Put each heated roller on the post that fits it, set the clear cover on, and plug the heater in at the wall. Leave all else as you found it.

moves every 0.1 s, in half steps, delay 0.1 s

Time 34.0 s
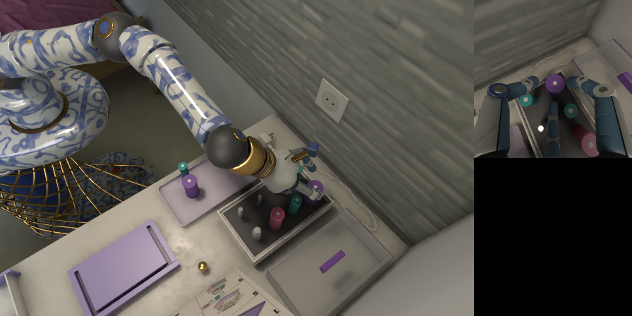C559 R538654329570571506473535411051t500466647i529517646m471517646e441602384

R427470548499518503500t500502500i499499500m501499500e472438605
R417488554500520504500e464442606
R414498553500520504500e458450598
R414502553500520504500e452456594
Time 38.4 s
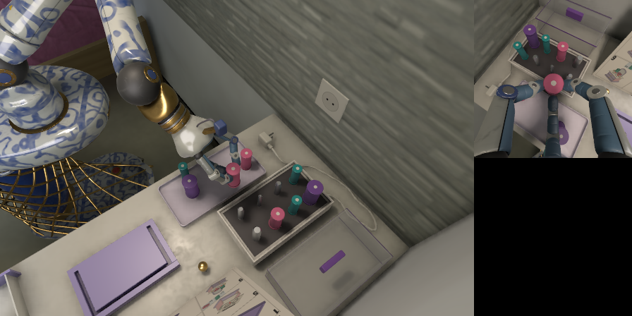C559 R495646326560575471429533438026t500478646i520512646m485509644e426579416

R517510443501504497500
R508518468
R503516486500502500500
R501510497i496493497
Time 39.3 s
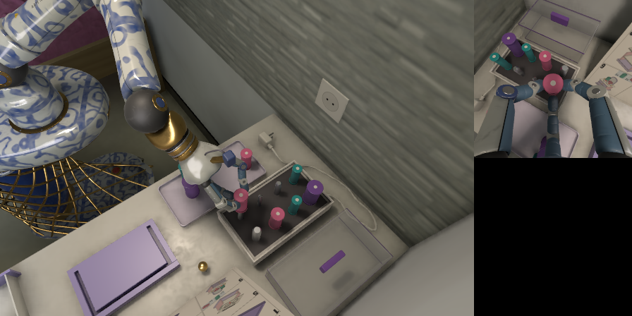C559 R498649318560575470428534440026t500478646i519512646m485509644e431582409

R502514499
R502530499
R502544499
R501552502e515528500
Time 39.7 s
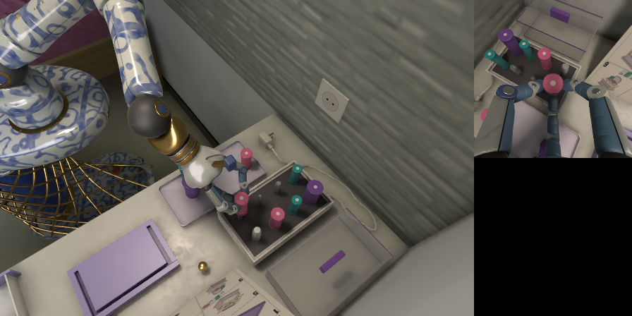C559 R498654317560575470428534439026t500478646i520512646m485509644e432584409

R498552501e516530502
R498546501t500504499i497496498
R500526500t500501500i499499500
R500510500t500499500i500501500
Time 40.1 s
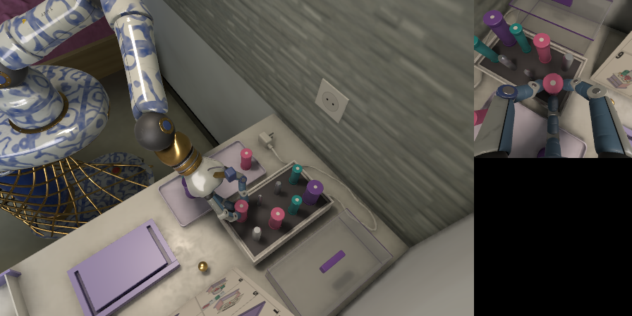C559 R498664317560575470428533439026t500478646i520512646m485509644e435589408

Rt500499500i501500500m499501500
Rt500498500i502500500m498501500
Rt500497500i502501500m497502500
R501500502t500496500i503502500m496502501
hold
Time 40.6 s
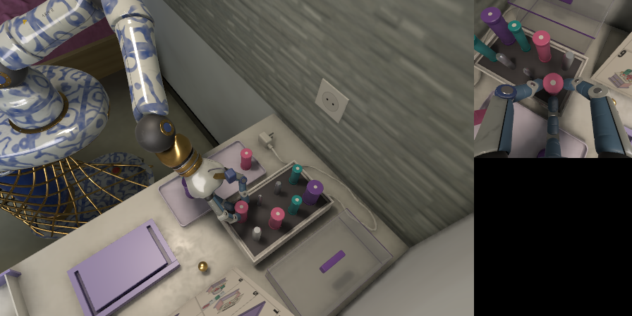C559 R498665317560575470428534439031t500475646i522513646m483510644e435590408

R500500500t500498500i502501500m495503501
R500488500t500498500m495503501
R501468502i501500500m495503501
R502458521500496500500t500497500i503501500m495503501
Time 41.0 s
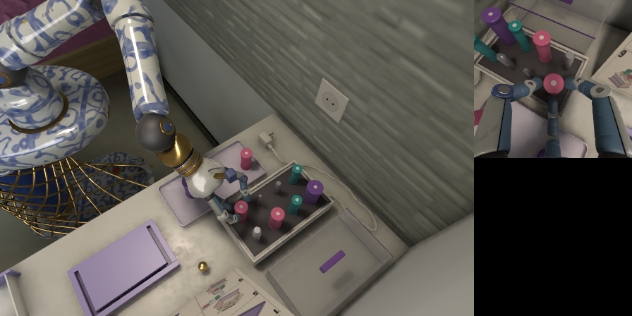C559 R498663318560575470428534439040t500471646i525515646m477513645e434588408

R504464550500492500500t500497500m496502501e477476538
R506476576500490500500e472480553
R507488588500488500500e470482558
R506496591500488500500e469486556
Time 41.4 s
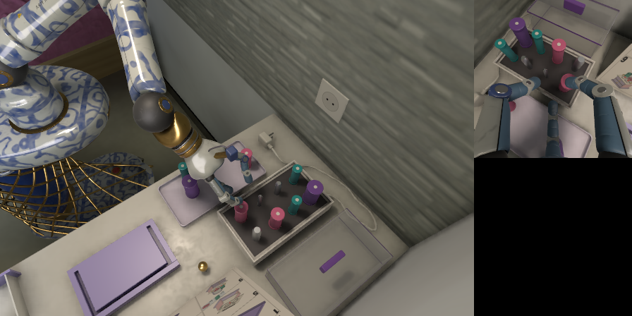C559 R499656328561574473431534436047t500468646i527515646m473515646e430584415

R509500594500488500500e467488555
R507502590500488500500e469490550
R508506586500488500500e471494545
R506514565500490500500e482502534
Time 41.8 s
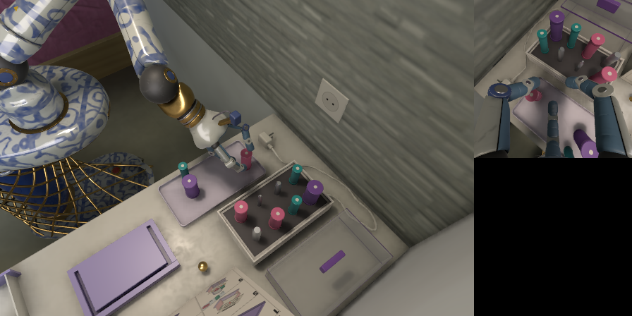C559 R501656348564574478437534430047t500468646i527516646m473515646e423582427

R504524540
R501522517
R500512506
hold
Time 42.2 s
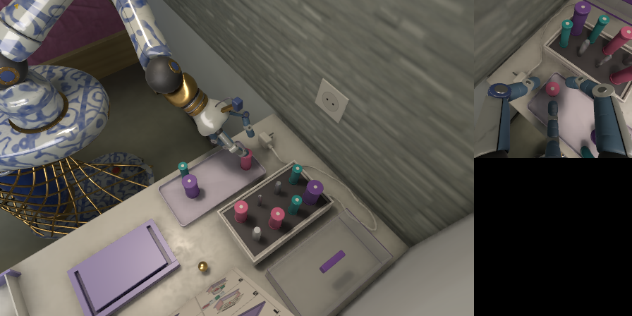C559 R502660358564574481440533427047t500468646i527516646m473515646e421583433

R500500500
hold
R499508498
R497524499500498500500
